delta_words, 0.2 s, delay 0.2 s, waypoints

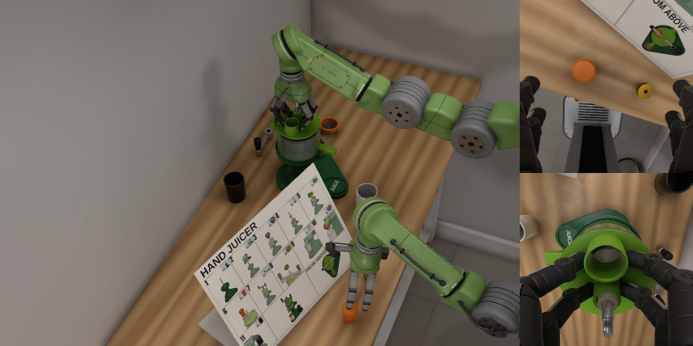R -10 1318 1389, 0 100 0, -90 0 43, 34, tips 18 -25 146, 18 25 146, -18 19 146, -18 -19 146. L 119 1427 960, -11 99 11, 10 -10 99, 126, tips 18 74 147, 18 -74 147, -18 -74 147, -18 74 147. Base. Camera 1572, -6 74 67, 100 8 0

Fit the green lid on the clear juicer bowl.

R down 11 away 1 tipaway 0 close 15t500511496i500484495m500484495r500516494 L right 0 tipnear 1 B500499500
